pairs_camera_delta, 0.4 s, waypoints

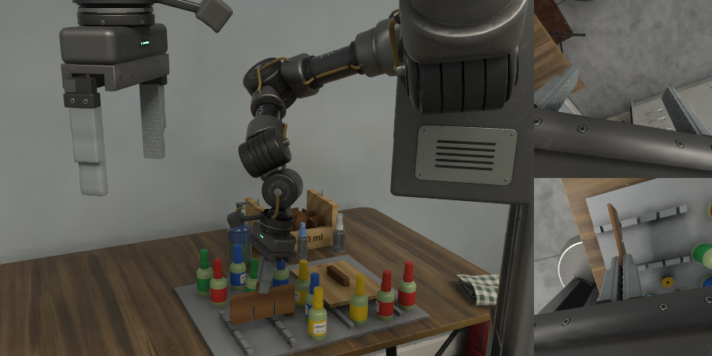R -9 220 1177, -19 96 20, -40 -26 88, 3. L -128 -15 530, 0 96 29, -23 29 -93, 110. Base. Camera 1441, 0 -96 -29

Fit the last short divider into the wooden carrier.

R: position x=+7 y=-80 z=+26 rotation rx=+0.3 ry=+7.6 rz=+2.5 grip=-3 | L: position x=+0 y=+0 z=+0 | base forward=+0 left=+0 turn_left=+0.0
